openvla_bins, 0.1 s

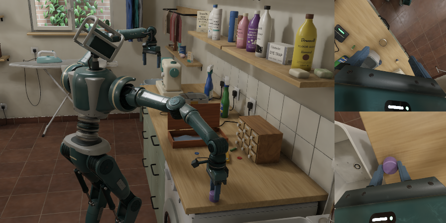R 189 327 1281, -1 94 34, -18 -34 92, 38. L -100 -300 2050, -2 94 34, -76 -24 60, 110. Base. Camera 774, 2 -94 -34

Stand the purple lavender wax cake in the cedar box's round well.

128 124 128 128 128 128 70 128 128 128 128 128 128 255 128 128 128
